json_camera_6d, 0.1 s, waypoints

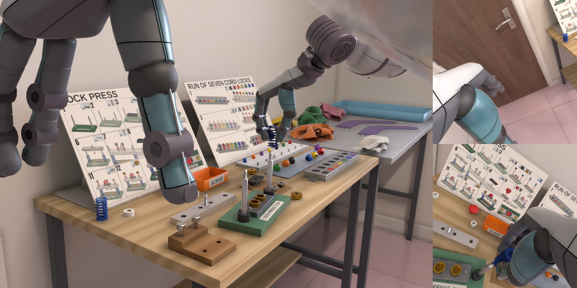R 141 -25 960, -2 97 24, -73 -18 66, 15, tips 22 42 152, 34 78 154, 9 77 154. L -88 12 280, -1 97 24, 88 13 -45, 119, tips 22 14 152, 30 -130 154, 6 -130 154. Base. Camera 387, 2 -97 -24
{"right": {"position": [0.141, -0.025, 0.960], "rotation": [-0.681, 0.168, -0.712, -0.732, -0.178, 0.658], "gripper": 0.015, "thumb": [0.022, 0.042, 0.152], "index": [0.034, 0.078, 0.154], "middle": [0.009, 0.077, 0.154]}, "left": {"position": [-0.088, 0.012, 0.280], "rotation": [0.469, -0.207, 0.859, 0.883, 0.126, -0.452], "gripper": 0.119, "thumb": [0.022, 0.014, 0.152], "index": [0.030, -0.130, 0.154], "middle": [0.006, -0.130, 0.154]}, "base": [0.000, 0.000, 0.000]}

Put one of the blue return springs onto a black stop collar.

{"right": {"position": [0.135, -0.021, 0.955], "rotation": [-0.684, 0.160, -0.711, -0.729, -0.181, 0.661], "gripper": 0.001, "thumb": [0.022, 0.054, 0.149], "index": [0.032, 0.071, 0.153], "middle": [0.009, 0.069, 0.151]}, "left": {"position": [-0.087, 0.012, 0.280], "rotation": [0.469, -0.208, 0.858, 0.883, 0.126, -0.452], "gripper": 0.119, "thumb": [0.022, 0.014, 0.152], "index": [0.030, -0.130, 0.154], "middle": [0.006, -0.130, 0.154]}, "base": [0.000, 0.000, 0.001]}
